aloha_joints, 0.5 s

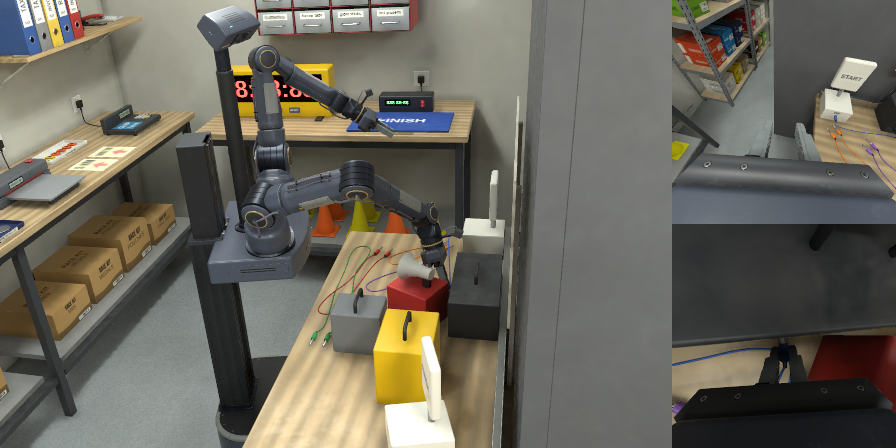R joints 16 63 24 82 95 -55 67, 598 -256 853, 24 -32 -92, -24 -94 26, 12. L joints 85 -5 60 121 72 17 79, 483 342 1149, 82 -7 -57, -9 -100 0, 32. Torso joints 584. Base. Camera 344 -2006 1957, -3 89 -45, 100 0 -8
[1.484, -0.082, 1.047, 2.117, 1.252, 0.289, 1.373, 0.29, 0.284, 1.095, 0.413, 1.436, 1.649, -0.963, 1.164, 0.11, 0.584, 0.000, 0.000, 0.000]

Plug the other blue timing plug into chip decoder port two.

[1.484, -0.077, 1.052, 2.116, 1.245, 0.283, 1.379, 0.29, 0.283, 1.115, 0.413, 1.380, 1.649, -0.957, 1.131, 0.00, 0.584, 0.000, 0.000, 0.000]
